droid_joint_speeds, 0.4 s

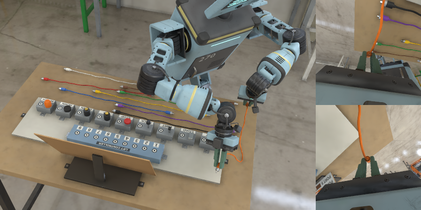R joints 131 48 -112 93 70 -76 -61, 627 -358 139, 41 -29 -86, 87 39 28, 13. L joints 129 -5 -103 74 121 -100 32, 420 -41 143, -30 26 -92, -69 -72 2, 13. Torso joints 422. Base. Camera 1166 -991 1234, -60 38 -71, 50 87 4

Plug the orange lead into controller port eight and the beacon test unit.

[0.11, 0.81, 0.23, 0.81, 0.37, -0.11, 0.61, 1.00, 0.08, 0.00, 0.11, -0.05, -0.30, 0.44, -0.09, 1.00, 0.008, 0.000, 0.000, 0.000]
